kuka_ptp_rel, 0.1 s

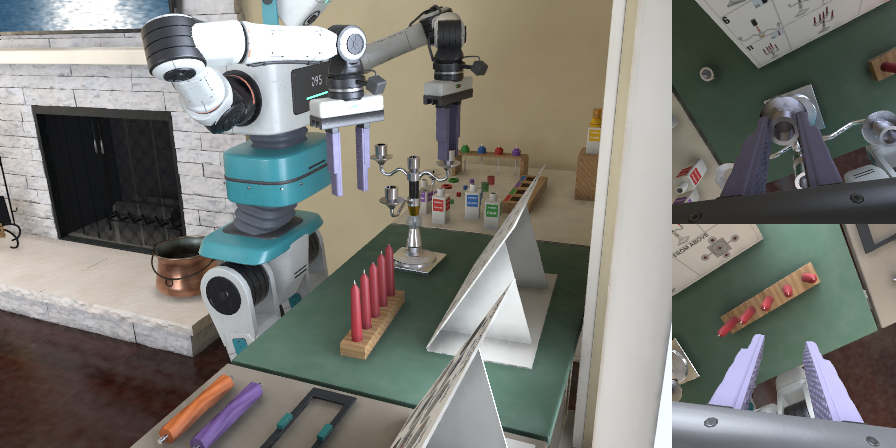R joints 139 57 -122 126 -63 85 95, 340 -241 1081, 0 0 -100, -57 -82 0, 44. L joints 113 32 -99 105 -71 88 56, 418 110 1067, 0 0 -100, -26 -97 0, 28. Torso joints 399. Base. Camera 857 -1291 1426, -44 83 -34, 89 45 -5

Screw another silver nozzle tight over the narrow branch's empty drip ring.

R: PTP_REL {A1 0.05, A2 0.01, A3 0.03, A4 -0.04, A5 0.06, A6 0.06, A7 -0.04}
L: PTP_REL {A1 -0.27, A2 0.01, A3 0.40, A4 -0.05, A5 -0.15, A6 0.32, A7 -11.86}
L: GRIP(16.6)
